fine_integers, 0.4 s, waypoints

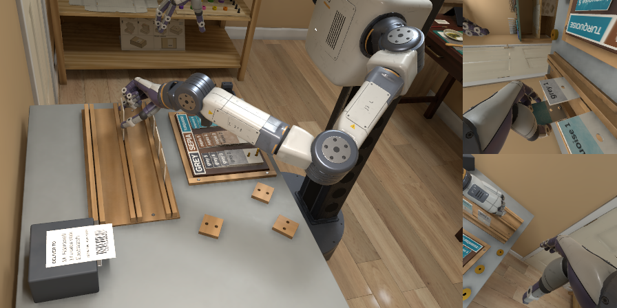R 520 -115 192, 0 0 -100, 100 0 0, 96, tips 15 -12 123, 21 106 124, 4 106 125, -13 107 122, -28 104 102. L 701 106 71, 77 -2 -64, 2 100 0, 33, tips 15 -13 124, 15 -78 126, 6 -44 67, -10 -41 60, -21 -40 55. Camera 799 936 731, -33 -67 -67, -94 29 17
51974,-11469,19194,-22215,-22212,2,9600,1495,-1202,12307,2111,10564,12424,395,10632,12533,-1255,10667,12163,-2813,10436,10223,70077,10565,7147,226,22640,-162,3277,1481,-1326,12420,1476,-7836,12561,637,-4370,6721,-973,-4057,6033,-2092,-4033,5477

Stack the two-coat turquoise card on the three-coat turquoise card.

51977,-11465,19195,-22215,-22213,2,9600,1492,-1200,12307,2112,10562,12425,393,10631,12533,-1256,10666,12164,-2814,10435,10224,69218,10457,11376,242,23805,-121,1785,1492,-1983,12345,1492,-7254,12456,636,-4367,6690,-986,-4085,6006,-2092,-4033,5377
